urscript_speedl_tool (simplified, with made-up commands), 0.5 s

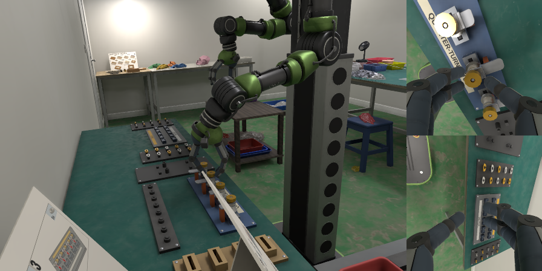R 52 201 1297, -42 88 -22, -78 -48 -40, 26, tips 0 -22 145, 12 21 147, -12 21 147. L -2 380 816, 3 100 1, -98 3 19, 27, tips 0 23 146, 12 -22 147, -12 -21 147. Base. Camera 450, -2 31 95, 100 6 0

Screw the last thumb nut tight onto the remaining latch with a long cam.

right: speedl(in_tool([0.000, 0.000, 0.000, 0.00, 0.00, 0.00]), a=5)
right: rq_move(203)
right: set_thumb([0.000, 0.000, 0.000])
right: set_index([0.000, 0.000, 0.000])
right: set_middle([0.000, 0.000, 0.000])
left: speedl(in_tool([0.002, 0.000, -0.001, -0.01, -0.02, -0.63]), a=5)
left: rq_move(200)
left: set_thumb([0.000, 0.000, 0.000])
left: set_index([0.000, 0.000, 0.000])
left: set_middle([0.000, 0.000, 0.000])
set_base([0.000, 0.000, 0.000])
